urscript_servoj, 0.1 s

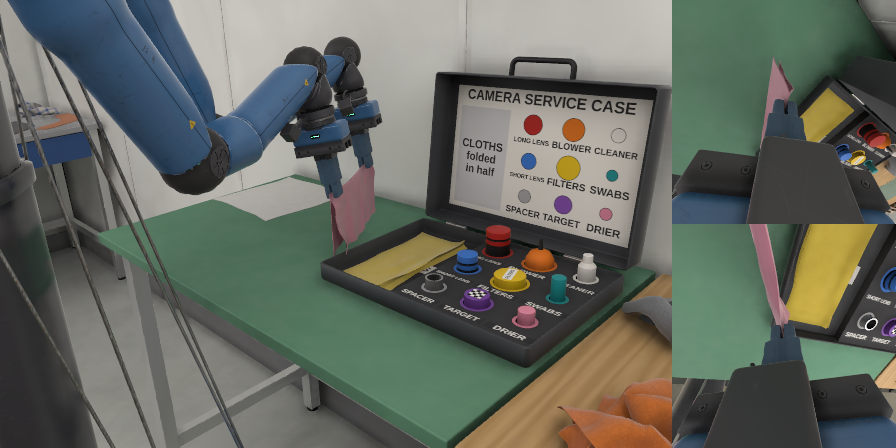R joints -56 27 84 -11 -109 -12, 403 186 155, 16 -8 -98, 89 -43 18, 2. L joints 24 12 107 9 -112 44, 490 364 154, 16 -8 -98, 88 -43 18, 2. Torso joints 736. Base. Camera 314 -875 498, 8 93 -36, 99 -11 -6
servoj([-0.9705, 0.4755, 1.4667, -0.1896, -1.9092, -0.2179]) # right
rq_move(248) # right
servoj([0.4190, 0.2131, 1.8624, 0.1514, -1.9556, 0.7638]) # left
rq_move(249) # left
set_torso([0.736])
set_base([0.000, 0.000, 0.0000])

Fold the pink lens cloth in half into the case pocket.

servoj([-0.9698, 0.4830, 1.4535, -0.1631, -1.9238, -0.0963]) # right
rq_move(255) # right
servoj([0.3818, 0.2534, 1.8049, 0.1342, -1.9634, 0.6880]) # left
rq_move(255) # left
set_base([0.000, 0.000, -0.0006])
